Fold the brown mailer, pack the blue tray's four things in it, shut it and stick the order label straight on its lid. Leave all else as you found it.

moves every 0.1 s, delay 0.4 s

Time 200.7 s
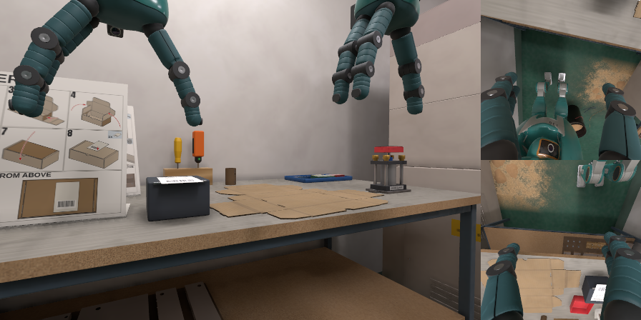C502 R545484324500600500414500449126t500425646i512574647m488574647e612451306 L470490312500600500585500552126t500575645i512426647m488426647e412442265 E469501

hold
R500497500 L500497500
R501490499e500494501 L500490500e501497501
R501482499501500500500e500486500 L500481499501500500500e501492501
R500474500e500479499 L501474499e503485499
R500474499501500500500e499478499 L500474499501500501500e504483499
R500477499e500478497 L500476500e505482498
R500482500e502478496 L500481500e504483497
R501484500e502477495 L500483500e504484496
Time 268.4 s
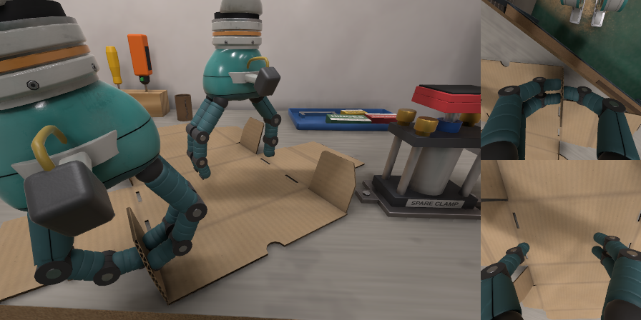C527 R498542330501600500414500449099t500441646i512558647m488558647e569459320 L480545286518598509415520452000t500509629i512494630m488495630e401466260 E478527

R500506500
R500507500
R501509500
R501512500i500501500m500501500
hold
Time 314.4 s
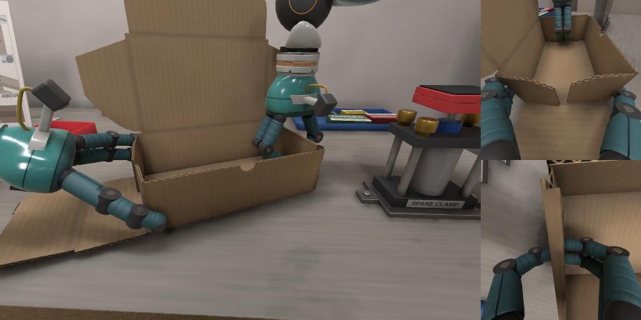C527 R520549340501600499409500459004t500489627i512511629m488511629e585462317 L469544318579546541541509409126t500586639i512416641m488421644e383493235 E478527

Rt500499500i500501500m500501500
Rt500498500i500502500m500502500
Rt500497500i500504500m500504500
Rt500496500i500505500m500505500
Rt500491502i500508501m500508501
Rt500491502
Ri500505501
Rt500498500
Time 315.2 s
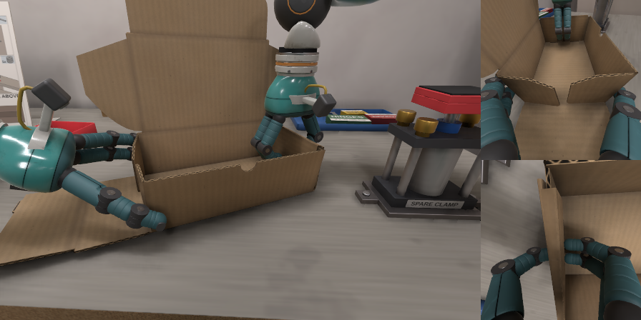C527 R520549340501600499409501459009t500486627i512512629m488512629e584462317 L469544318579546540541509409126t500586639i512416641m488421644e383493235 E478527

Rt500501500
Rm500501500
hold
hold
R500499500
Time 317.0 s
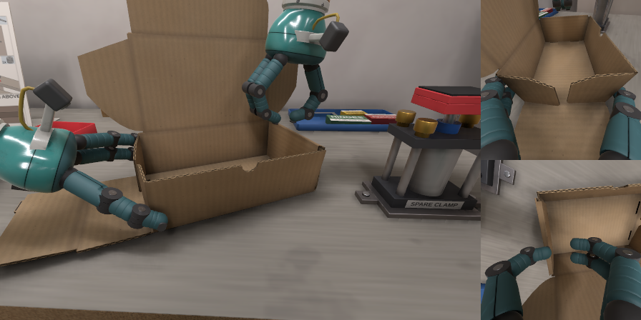C527 R514530337487599493409485461026t500478629i512521630m488521630e590455314 L469544318579546541541510409126t500586639i512416641m488421644e383494235 E478527

R499519501500499500500
R500519501
R500513500
R500512500
R500509500t500496504
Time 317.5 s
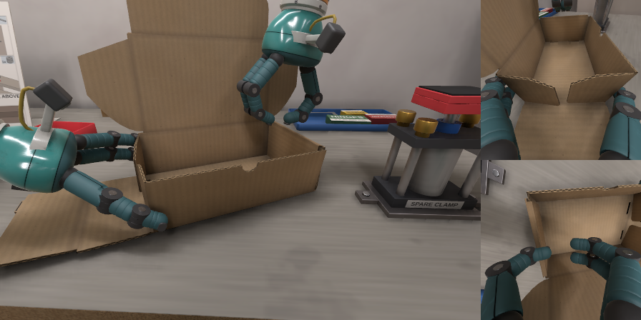C527 R513531337484598491410482462026t500478629i512521630m488521630e590456314 L469544318579546541541510409126t500586639i512416641m488421644e383493235 E478527

R501496501500500498500t500495506
R504484502502500495500t500494507
R507485503504500491500
R510493503506500487500t500499500e487488503
R510500503507500484500t500502498
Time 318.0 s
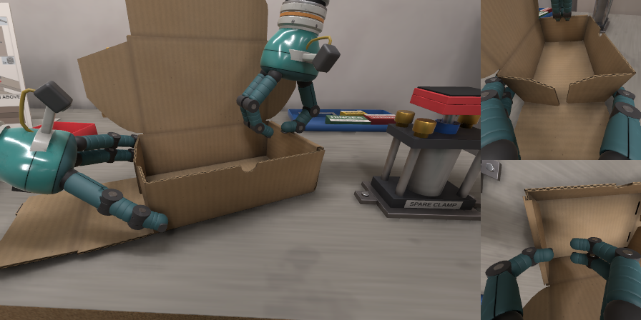C527 R513535337485598492410483461022t500481625i512521630m488521630e589458315 L469544318579546541541509409126t500586639i512416641m488421644e384494235 E478527

R509500504506500485500t500502498
R506500503504500491500
hold
hold
hold
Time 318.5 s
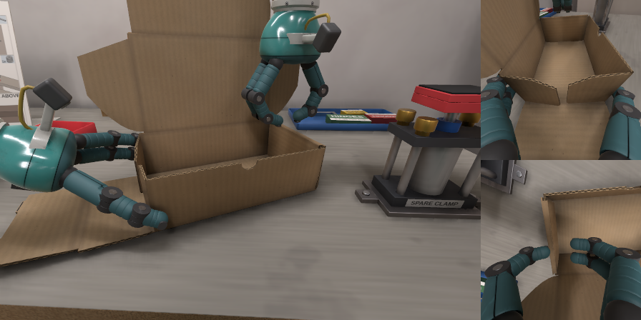C527 R518530339504600501408504460027t500476631i512521630m488521630e584452316 L469543318579546541541509409126t500585640i512418642m488421644e383493235 E478527

R498503499t500496500i500505500m500504500 Li500501501
R497506498t500488502i500513503m500513503 Lt500499500i500501500
R497508499t500485508i500521514m500521514 Lt500501499i500499499m500499499
R497507499t500478515i500521514m500521514 Lt500503498i500498498m500498498
R497507499t500477513i500521511m500521511 Lt500504497i500496497m500496497
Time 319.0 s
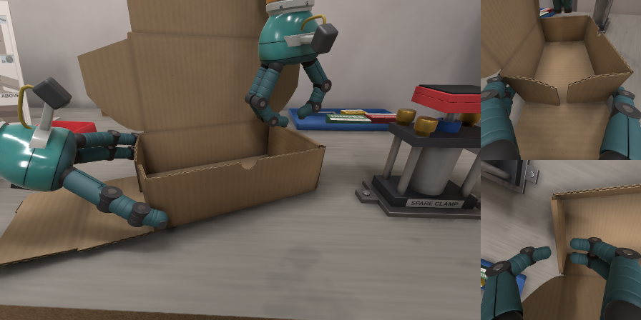C527 R519530340512599504409513461026t500478630i512521630m488521630e582452316 L469543318579546541541510409126t500585640i512418642m488421644e383493235 E478527

R497507498i500514505m500513505 L499500499t500505497i500495497m500495497
R497507498i500508502m500508502 L493497497t500509493i500490493m500487491
R497507499 L486493494t500506495i500492494
R497507499 L483492493t500503497
R497507499 L482492493
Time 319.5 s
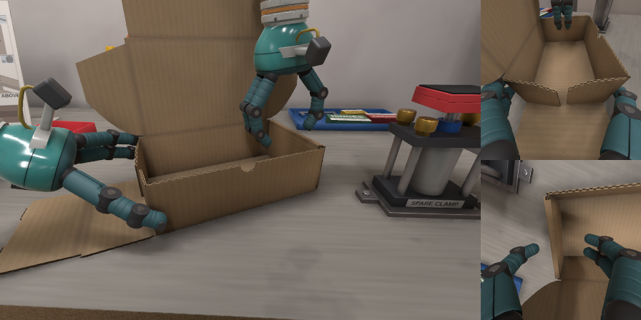C527 R518534339512599504409513461081t500450644i512549646m488549646e580454317 L469543318579546541541510409126t500588637i512415640m488419642e383493235 E478527

R497507499 L483491492499502501500
R497507499 L484490492498505502500
R497507498 L487490493498507504500
R497507498 L490491494497509506500
R498507499 L491491494497510506500
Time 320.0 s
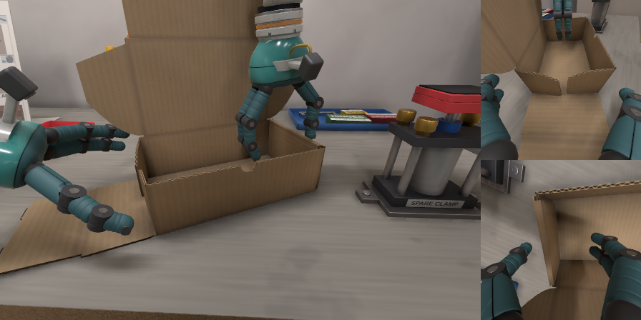C527 R516537338512599504409513461091t500445645i512554647m488553647e578456318 L462540315579546541541510409126t500594632i512407634m488407634e380491229 E478527

R498507499 L491492494496510506500
R497507498 L492492495496510506500
R497506499500499500500 L492491495497510506500
R497507499 L492492494497510506500e503486509
R497507499 L492492494496510506500e504485510
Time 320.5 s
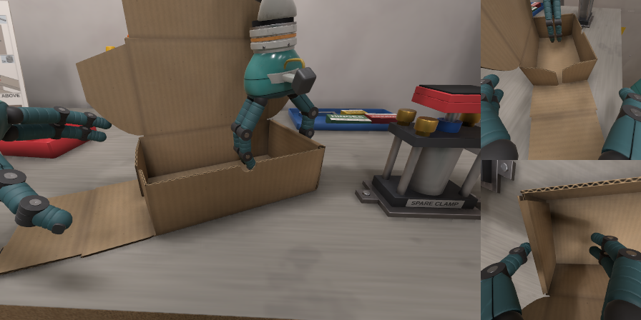C527 R515541337512599504409513461091t500445645i512554647m488553647e576458319 L455535311580554528528508404126t500594632i512407634m488407634e378485229 E478527

R497508499 L493492494496510506500
R498510499 L492492494496510506500
R498510499 L492491495497510506500
R499512499m500502500 L493492495497509505500
R500512499i500503500 L496496497498506503500
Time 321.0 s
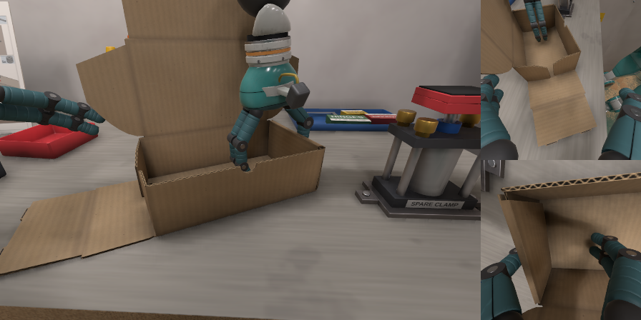C527 R513546337512599504409513460091t500445645i512554647m488553647e574461319 L450531307576564507507503400126t500594632i512407634m488407634e380477235 E478527

Rm500505500 L498499500
R501511500i500506501m500506501 Li500501500
Rm500507501
Ri500507501m500508501
Ri500508501m500509501
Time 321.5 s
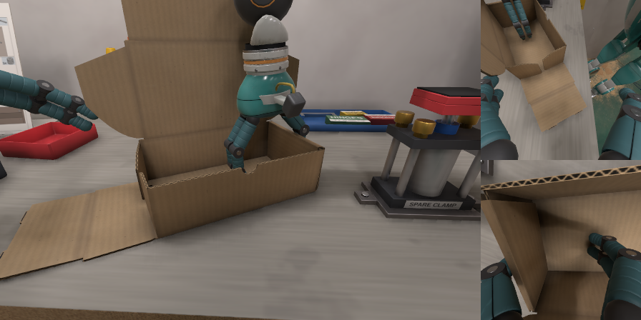C527 R512547336509599504409510460087t500446645i512550646m488550646e574462320 L447527304571570493492498400126t500594632i512406634m488407634e381474238 E478527

Ri500509500m500510500 L500499502i500499500
Ri500509500m500511500
Ri500510500m500511500 L500499502
Ri500510500m500512500
Ri500511500
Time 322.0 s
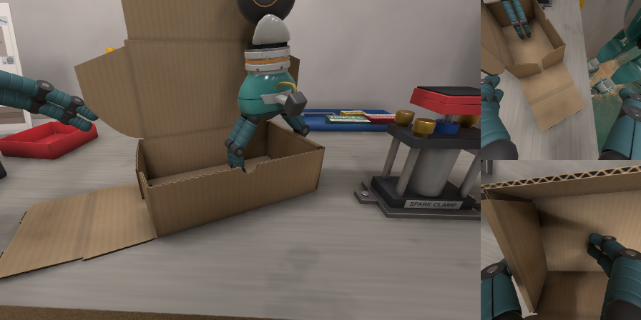C527 R512547337509600503409509459088t500445645i512551647m488550647e575462320 L447527305571570493493498400126t500594632i512408634m488407634e381474238 E478527

Rm500513499 L499500502
Ri500511500 Lt500499501i500502501m500501501
Rm500513499 Lt500494504i500506504m500505504
Ri500511500m500513499 Lt500488509i500513509m500512509
Ri500512499m500512499 Lt500483511m500516511
Rm500512499 Lt500485509i500513508m500515509
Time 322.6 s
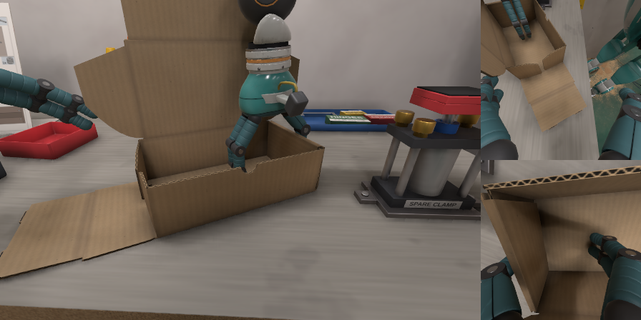C527 R512547337509600503409509459089t500446645i512552647m488552647e575462320 L447527305571570493493498400126t500594633i512406634m488407634e381474239 E478527

Ri500513499 Lt500491506i500513508
Li500512507
Ri500513499 Lt500499501i500512506
L500500501i500510504
Rm500512498 Li500510504
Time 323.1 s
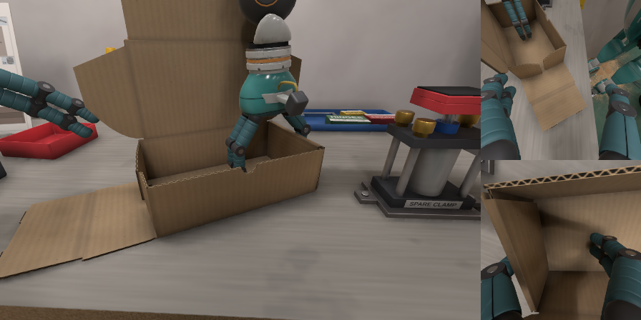C527 R512547337509600503409509459091t500446645i512552647m488554647e575462320 L447527305571570494493498400126t500577644i512416641m488423645e381474239 E478527

Ri500514498
Li500505502
Rm500501500 Lt500498500i500499499m500502500
Ri500516499m500492501 L498501501502504502500t500490500i500506498m500511500
Rm500489501 L496501501506509505500t500489500i500507498m500512500
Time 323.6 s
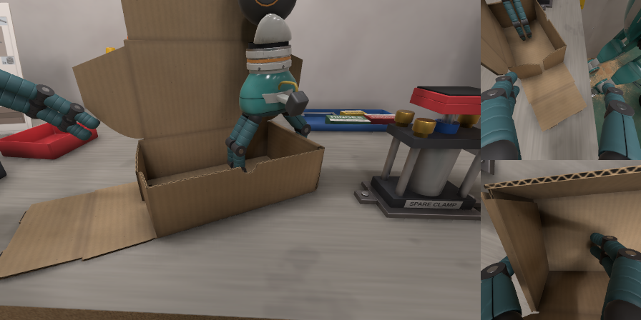C527 R512547337509600503409509459093t500446645i512552647m488558646e575462320 L447527305571570494493498400126t500575646i512428648m488426646e381474239 E478527

Ri500517499m500488501 L495501500508511507500t500489500i500508499m500512500
Rm500489501 L496502500509512507500t500492499i500509499m500511500
Ri500518499m500490502 L495502500509512507500t500493500i500511500m500512500
L495502500509512507500t500494500i500511500m500512500
Ri500519499m500492502 L495502500508512507500t500494500i500511500m500512499
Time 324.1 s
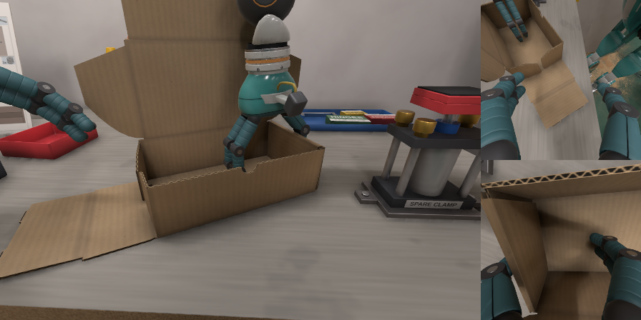C527 R512547337509600503409509459093t500445645i512552646m488559645e575462320 L445527305565575491482505402109t500564646i512438647m488438647e382473240 E478527

Ri500520498 L496502499508512507500t500493499i500511496m500512494e500492501
Re491501502 L496502499509512507500t500492499i500511492m500512489e500491500
Ri500520498m500493501 L495502500509512507500t500492500i500513486m500513486
Ri500520498 L495502500508511507500t500491496i500512487m500509489
Ri500520497 L495503500508511507500t500491493i500504493m500503494
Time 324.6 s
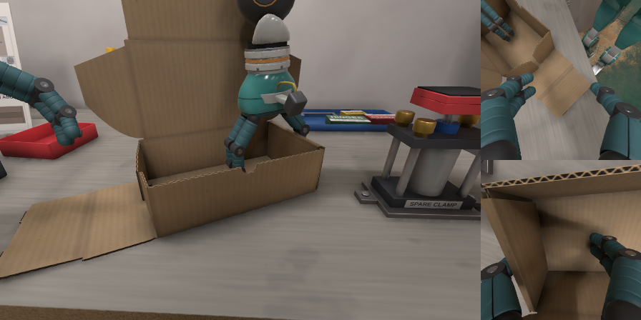C527 R512547337509600503409509459091t500445645i512552647m488555646e575462320 L443528304554583491461515409085t500555646i512452647m488454646e382471240 E478527

L496501500509512506500t500491490i500503497m500502498
Ri500520497 L496501499509512506500t500489487
L495502499509512507500t500491497i500502499m500503499
Rm500496500 L495503499508512507500t500504504i500499499m500501500
L496502499508511507500t500502502i500500499
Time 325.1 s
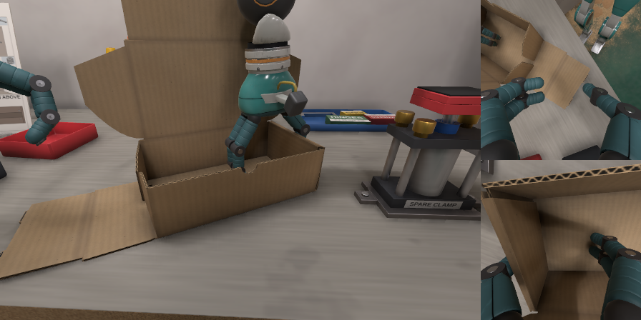C527 R512547337509600503409509459090t500445645i512553647m488553647e575461320 L441529303541591495440523424055t500541641i512468632m488469631e382467240 E478527

Ri500507498m500498501 L496502500509511507500t500498494m500499500
Rt500502500i500501500m500496501 L496506500508512507500t500495494i500502499m500501499
Rt500506501i500491503m500495502 L497511500507511507500t500493496i500506498m500505498e499498499
Rt500507500i500489503m500494501 L499519500505508507500t500499498i500501500m500499500e501501502
Ri500488503 L500525501502504506500t500498499i500502500m500501500
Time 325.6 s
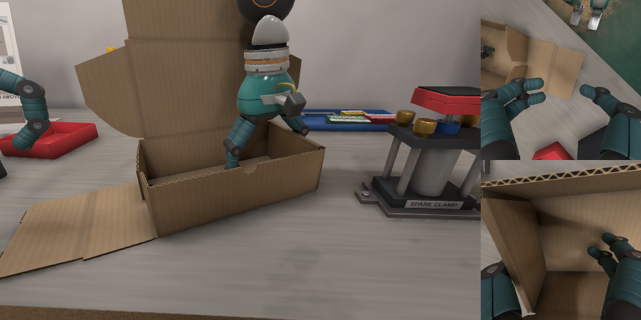C527 R511548336508600504409509459099t500445645i512571644m488550645e574461320 L438530302528596504420525446048t500535634i512469630m488471631e381465238 E478527

Rt500507500i500488503m500494501 L501527501499501504500t500501499i500497501m500497501
Rt500508500i500487503m500493501 L502527501498500503500i500498501
Ri500486503 L502525502
Rt500510500m500492501 L502521502
Ri500485503m500491501 L501517502
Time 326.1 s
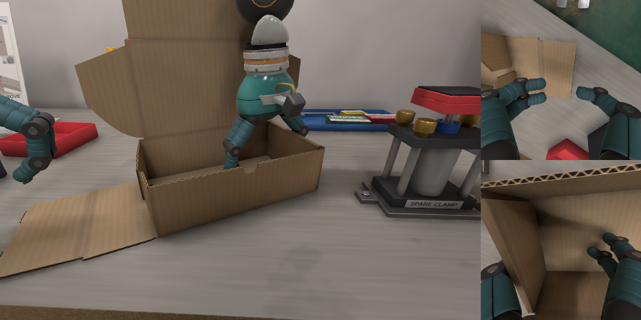C527 R511547336508600504409509459096t500447645i512570645m488549645e574461320 L437538302518598508411520458041t500530630i512472630m488472630e381466239 E478527

Rt500512500m500490501 L502514502
L502512502
Rt500510500m500491501 L502509501
Rt500509501i500487503m500492501 L501505501
Rt500508501i500488503m500493501
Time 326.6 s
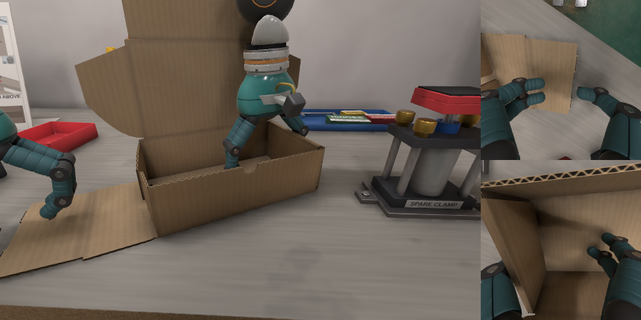C527 R511547336508600503409509459095t500447645i512569645m488549645e574461320 L438549302516598506411517458043t500531629i512470631m488470630e383472242 E478527

Rt500507501i500489503 L500501501
Rm500494501
hold
L500501501
hold
Ri500489503 L500502501t500501500
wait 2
L500504501
L500505501
L500505501
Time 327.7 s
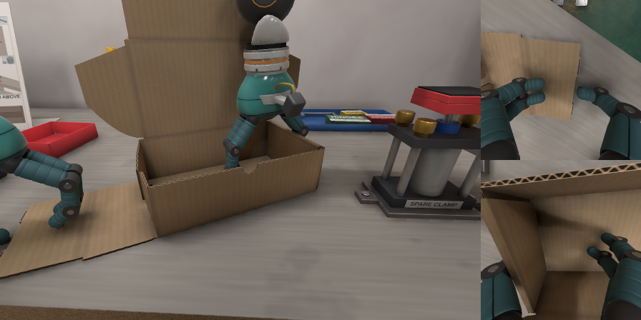C527 R511547336508600504409509460094t500447646i512568645m488549646e574461320 L439553303516598506411517458043t500531629i512470631m488470630e384475242 E478527

Lt500501502
L500504501500500500500
Lt500501503
hold
L501504501
L504504503t500502503
L508504505
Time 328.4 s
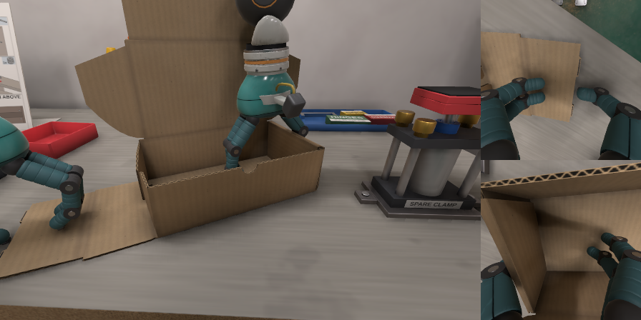C527 R511548337508600504409509460094t500447646i512568645m488549646e574461320 L439553303515599506411516458043t500531628i512470631m488470630e384475243 E478527

L511504506t500501503
L511504506
L509505505
L506504504t500495502e503500504
L504497503500501498500t500493501
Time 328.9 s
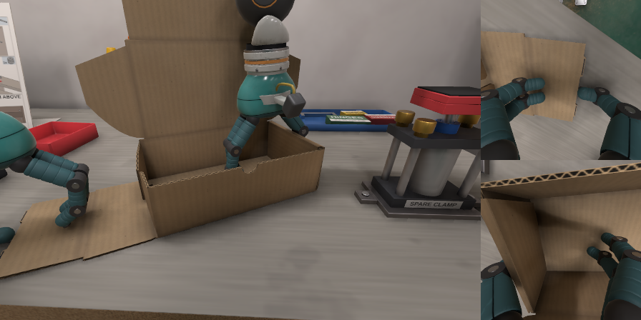C527 R511547337508600504409509460094t500447646i512568645m488549646e574461320 L440553304514599506411516457045t500532629i512470631m488470630e385475244 E478527

L503488502t500491501
L506479504t500490499
L510473506t500489498
L515473508t500489496
L517475509t500488496
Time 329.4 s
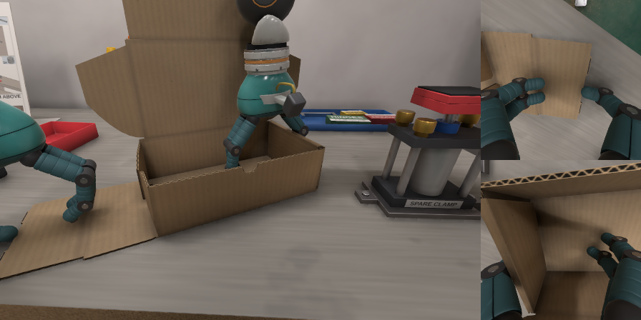C527 R511547336508600503409509460094t500447646i512568645m488549646e575461320 L442550304514599505411515457050t500537633i512470631m488470630e386473246 E478527

L520478511t500490496
L517482509t500493497
L500489501502500496500
L481497492504500491500t500498499
L475506490505500489500t500500499e473506465
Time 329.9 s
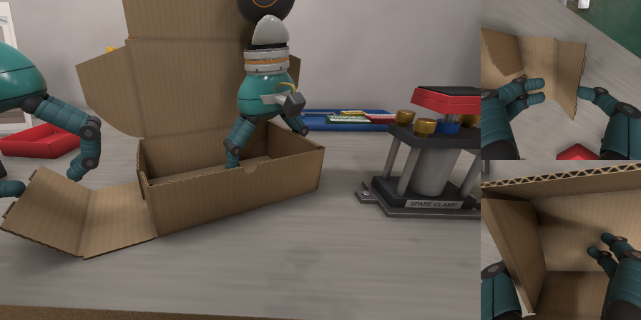C527 R511547337508600504409509460094t500447646i512568645m488549646e574461320 L448536307515599506411516458041t500528630i512470631m488470630e389467249 E478527

L479511492506500488500t500502500e477508467
L484514493505500488500t500505501
L486514494505500489500t500505502
L491509497503500493500
L497504500t500502501
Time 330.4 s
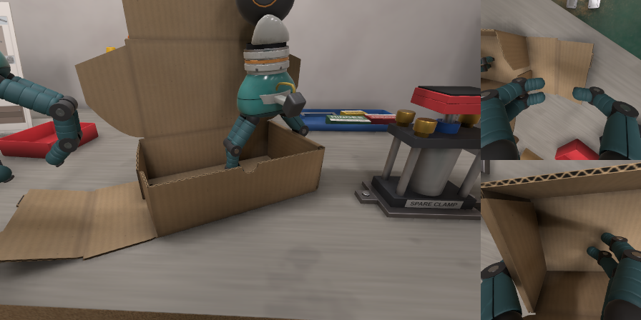C527 R511547337508600504409509460094t500447646i512568645m488549646e575461320 L442535305530595513415532459038t500525628i512470631m488470630e380468237 E478527

hold
Lt500501500
L499502501500500499500t500503501i500496502m500496502
L497505500503500493500t500507507i500488513m500488513
L495509499506500487500t500511513m500489513
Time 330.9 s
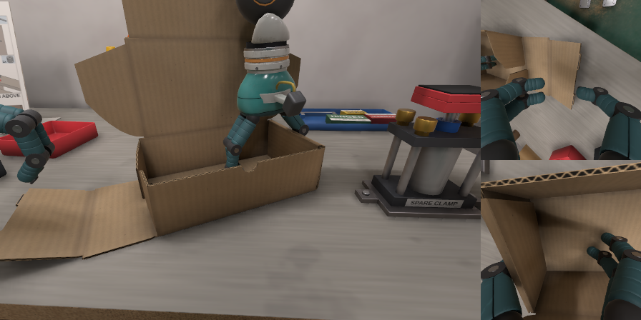C527 R511547336508600504409509460094t500447646i512568645m488549646e574461320 L438539303540590517419543461043t500530630i512470631m488470630e376472230 E478527

L499512501506500487500t500510511i500493509
L507512505505499490500i500498503m500498503
L518507509503500493500
L525502512502500496500t500503501
L529501514501500498500t500500499
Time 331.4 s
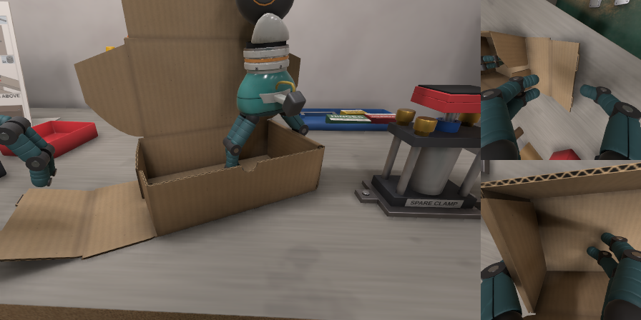C527 R511547337508600504409509460094t500447646i512568645m488549646e575461320 L438542303552582523426557464066t500541641i512458643m488458643e374477224 E478527

L530500515e512503523
L529495515e512499523
L526488514t500499500e511495520
L522481511e508491516
L519474510
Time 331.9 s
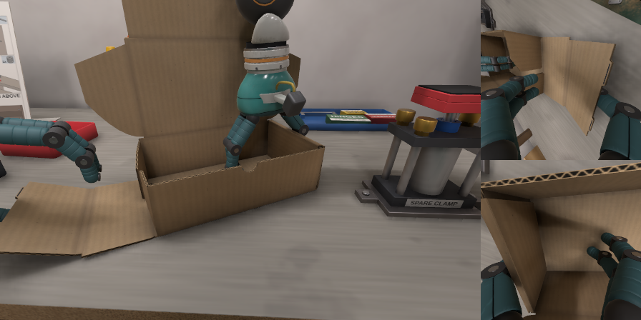C527 R511547337508600504409509460094t500447646i512568645m488549646e575461320 L449543308558577526430563466069t500544643i512458644m488458644e377482229 E478527

L520474510t500496500
L523476512
L527483513t500496500
L527488514t500496500
L517495509t500496500
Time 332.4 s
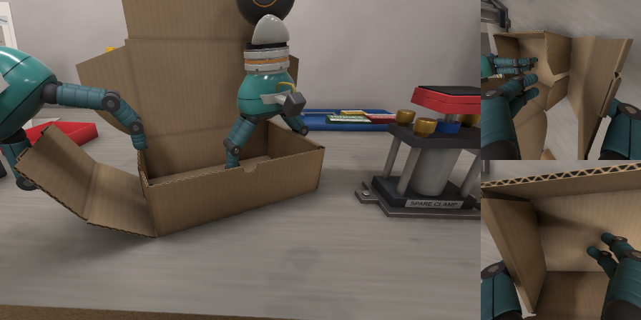C527 R511547337508600503409509460094t500447646i512568645m488549646e575461320 L463533315557578526430563466070t500545643i512458644m488458644e383478241 E478527

Lt500496500
L500501501
hold
L498500500500500499500t500498499i500504494m500504494
L487498495501500497500t500499500i500512487m500512487e488500486
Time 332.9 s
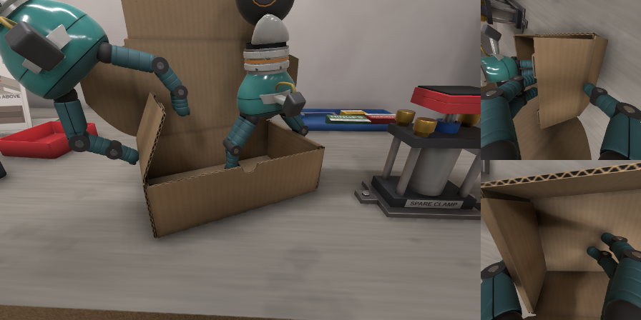C527 R511547336508600503409509460094t500447646i512568645m488549646e574461320 L473527319557578526430563466068t500543643i512458644m488458644e389476248 E478527

L475496489502500495500t500500499i500512488m500512488e480501474
L468496486503500494500t500501500i500510492m500511492e477503468
L467498486502500495500i500509497m500509497
L467500486502500496500i500506499m500506499
L468499487502500496500i500505500m500505500
L468500486501500496500i500505500m500505500
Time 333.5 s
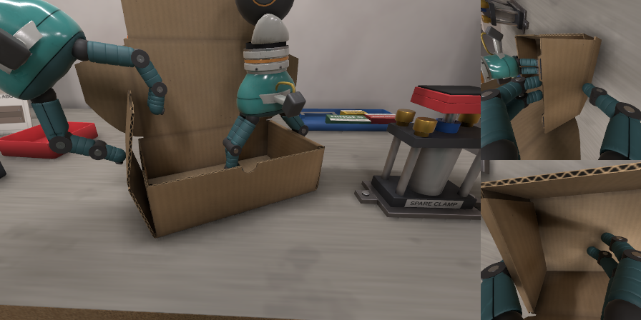C527 R511547336508600504409509460094t500447646i512568645m488549646e574461320 L467526317560575527433566467057t500542642i512469633m488469633e384476243 E478527

L468500486501500496500t500494497i500501500m500501500
L467500486502500496500t500484489i500505498m500504498
L468502486502500496500t500488488i500502500m500502500e492500473
L471508488t500487490e494499477
L474515489t500493496
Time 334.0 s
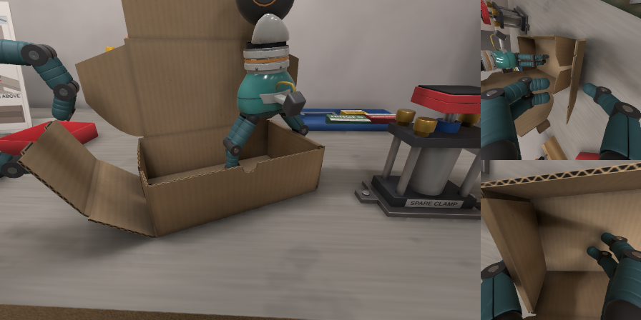C527 R511547337508600504409509460094t500447646i512568645m488549646e574461320 L450524309566568531439573470048t500543642i512478631m488478630e375478225 E478527

L480524492498500502500t500493499
L487530495497501505500
L490534497497501506500t500499499i500502500m500502500
L491532497497500506500t500495497i500506498m500505498
L495520498t500499500i500501500m500501500
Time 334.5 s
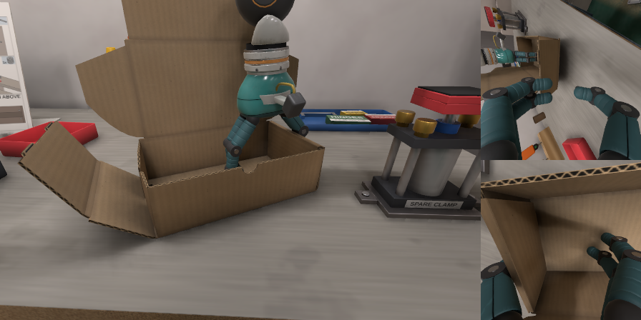C527 R511547337508600504409509460094t500447646i512568645m488549646e574461320 L433529300570564532443577471027t500525630i512481631m488481630e371480210 E478527

L498507500t500499501i500499501m500498501
Li500497501m500497501
hold
L503499503
L519497510500499500500e503497513
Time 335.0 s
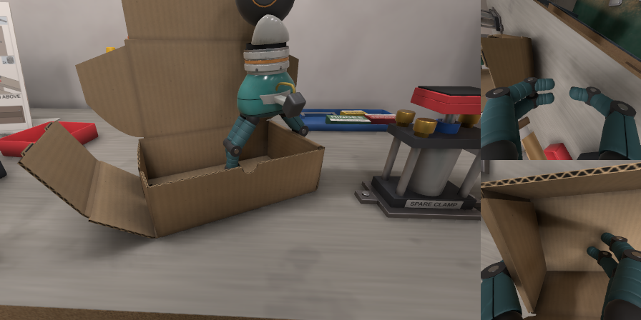C527 R511547336508600504409509460094t500447646i512568645m488549646e574461320 L428542298564571529436571469019t500520628i512484630m488484629e371483211 E478527

L537494517
L542495520500499500500
L540497519
L536492518
L534486517
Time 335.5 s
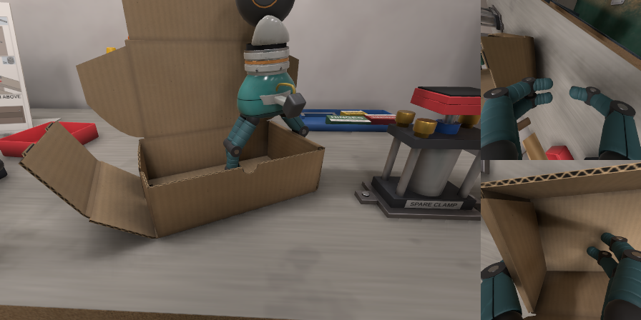C527 R511548337508600504409509460094t500447646i512568645m488549646e575461320 L434542301564571529436570468022t500521630i512481631m488481631e372483213 E478527

L533486517499500501500e512491530
L534489517498500503500
L531494516496500507500
L527500514495500511500
L522506512495500511500
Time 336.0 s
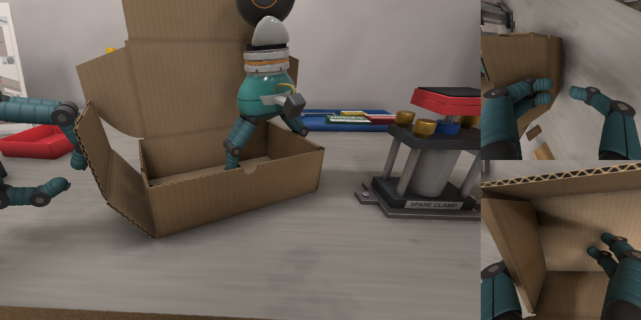C527 R511548336508600504409509460094t500447646i512568645m488549646e574461320 L454537310564571530436570468022t500521630i512481631m488481631e377484228 E478527

L517511509496500507500i500499500
L511517506499500502500
L508523504i500496503m500497503
L505524503498500503500i500496503m500497503
L505521502496500507500i500498502
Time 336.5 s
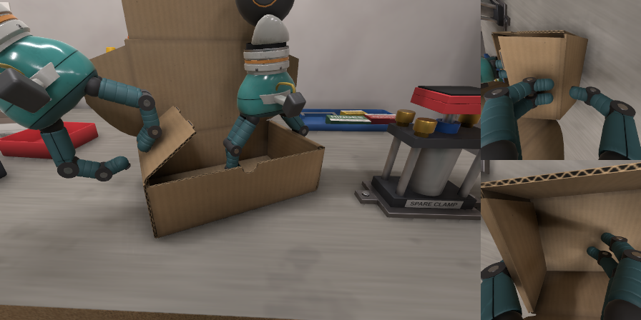C527 R511547337508600504409509460094t500447646i512568645m488549646e574461320 L468535317552582524427557463020t500521630i512484629m488483629e387478246 E478527

L505516502494500511500t500498501
L505514502493500514500t500497500i500502499m500503499e522488522
L504512502492500515500t500495499i500505498m500505498
L504511502492500515500
L503511501492500516500t500494499
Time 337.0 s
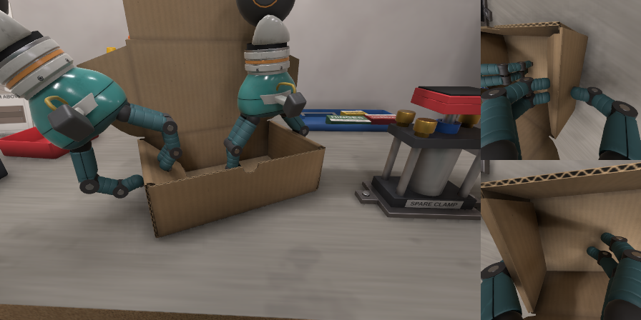C527 R511547337508600503409509460094t500447646i512568645m488549646e575461320 L471544318545587521422550462027t500522629i512478631m488478632e393480252 E478527

L503509501492500516500
L502509501492500515500t500494499i500502499
L502508501493500514500t500494498i500502499m500502499
L502506500495500509500
L501505500t500495498i500501500m500502500
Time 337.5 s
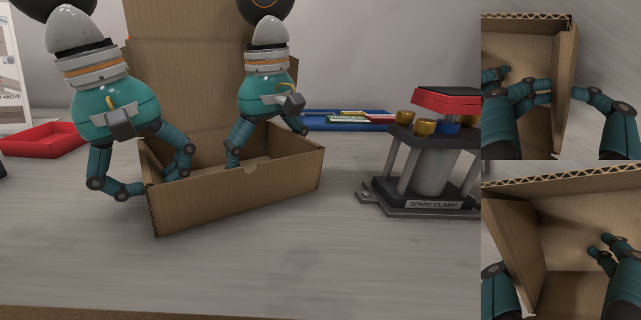C527 R511547337508600503409509460094t500447646i512568645m488549646e575461320 L471548318514599507411516456023t500522629i512482630m488481630e408473265 E478527

Lm500501500
Lt500495499
L500504500t500494498m500502500
L498504499499500500500t500491496i500505499m500505499
L495504498498500501500t500490496
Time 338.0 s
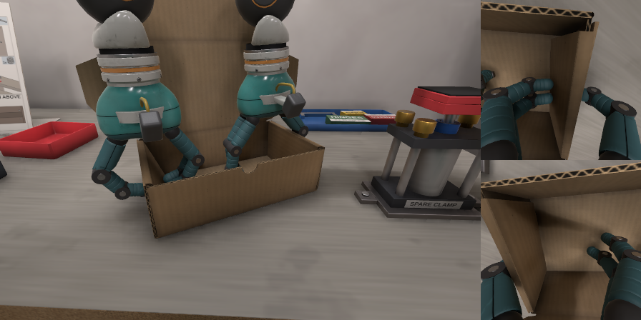C527 R511547337508600504409509460094t500447646i512568645m488549646e574461320 L470549318501600500410501456023t500521629i512482629m488481630e416471269 E478527

L495504498i500506498m500507498
Lt500491496i500507498
L497504498500500498500t500491495i500508497m500508497
L497503498501500496500t500490495
L497503499502500495500m500509497
L498502499502500494500
L498502499502500494500t500490495i500510496m500510496
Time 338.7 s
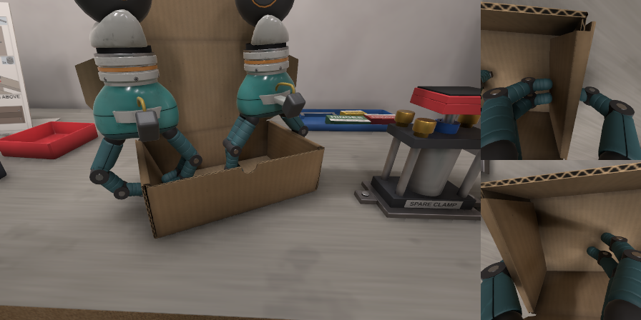C527 R511547336508600504409509460094t500447646i512568645m488549646e574461320 L470549318500600500410500456021t500519629i512481630m488481630e415471269 E478527

L499501499502500494500t500489494i500512495m500512495e488501493
L499501499502500494500
L499501499502500493500t500488494i500513494m500513494
L500500500502500493500
L501500500503500494500t500488494i500511494m500512494
